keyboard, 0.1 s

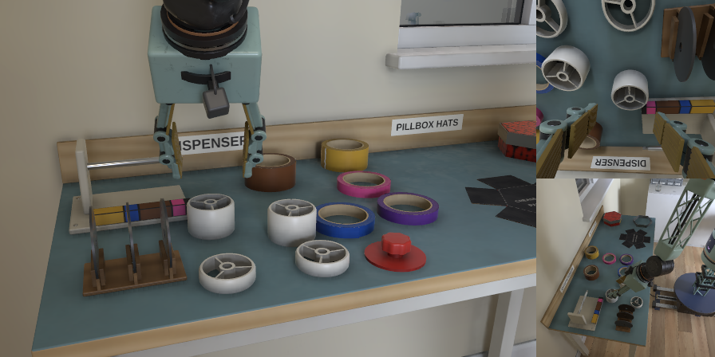R -82 224 701, -6 81 59, -100 -2 -9, 89. Camera 350, 0 34 94, 100 0 0

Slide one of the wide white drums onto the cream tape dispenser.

> a1 f1 s1
